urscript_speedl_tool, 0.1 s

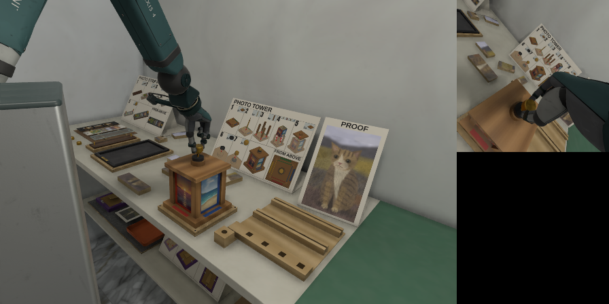R -73 314 774, 0 100 -2, 53 2 85, 13, tips 15 27 124, 15 65 125, 6 45 63. Base. Camera 535, 2 39 92, 100 -5 0

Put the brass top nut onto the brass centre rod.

speedl(in_tool([0.001, 0.004, 0.016, 0.00, 0.00, 0.00]), a=5)
rq_move(255)
set_thumb([0.000, 0.000, 0.000])
set_index([0.000, 0.000, 0.000])
set_middle([0.000, 0.000, 0.000])
set_base([0.000, 0.000, 0.00])
